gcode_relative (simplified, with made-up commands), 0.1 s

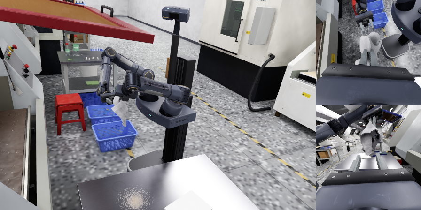R 485 88 1051, 7 99 11, 100 -7 -1, 46. L 527 256 1151, -14 -70 -70, -90 39 -21, 7. Camera 1095 1296 1686, -56 -71 -43, -81 58 9

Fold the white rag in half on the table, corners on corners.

T1 G91 G1 X6.4 Y-3.8 Z5.1 A1.2 B-0.2 C1.1 S42.7
T2 G91 G1 X-1.0 Y0.6 Z6.4 A-3.1 B1.4 C2.1 S5.0
